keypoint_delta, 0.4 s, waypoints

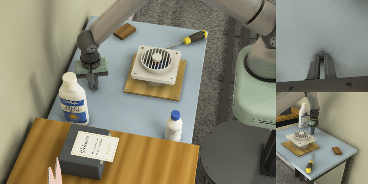R -159 1185 1020, 0 100 0, -99 0 -15, 8. Camera 1932, 0 77 64, 100 0 0

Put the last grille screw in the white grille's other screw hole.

R608427450465482588482482585
